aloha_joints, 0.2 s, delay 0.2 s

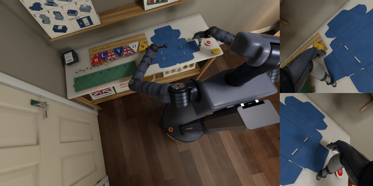R joints 47 39 -56 96 36 -73 45, 588 -195 822, -9 0 -100, 100 4 -9, 96, tips 15 -12 123, 21 106 124, 4 106 125, -13 107 122, -28 104 102. L joints 46 43 -56 97 38 -72 46, 582 222 823, -9 0 -100, -100 1 9, 96, tips 15 12 123, 21 -106 124, 4 -106 125, -13 -107 122, -28 -104 102. Torso joints 677. Base. Camera -86 407 1806, 33 2 -94, -24 -97 -10
[0.804, 0.753, -0.969, 1.702, 0.657, -1.250, 0.800, 1.00, 0.015, 0.012, 0.123, 0.021, -0.106, 0.124, 0.004, -0.106, 0.125, -0.013, -0.107, 0.122, -0.028, -0.104, 0.102, 0.822, 0.684, -0.983, 1.672, 0.637, -1.268, 0.791, 1.00, 0.015, -0.012, 0.123, 0.021, 0.106, 0.124, 0.004, 0.106, 0.125, -0.013, 0.107, 0.122, -0.028, 0.104, 0.102, 0.677, 0.000, 0.000, 0.000]

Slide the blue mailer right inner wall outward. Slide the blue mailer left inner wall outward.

[0.832, 0.688, -0.968, 1.531, 0.656, -1.180, 0.745, 1.00, 0.015, 0.012, 0.123, 0.021, -0.106, 0.124, 0.004, -0.106, 0.125, -0.013, -0.107, 0.122, -0.028, -0.104, 0.102, 0.867, 0.610, -1.007, 1.494, 0.632, -1.192, 0.743, 1.00, 0.015, -0.012, 0.123, 0.021, 0.106, 0.124, 0.004, 0.106, 0.125, -0.013, 0.107, 0.122, -0.028, 0.104, 0.102, 0.677, 0.000, 0.000, 0.000]
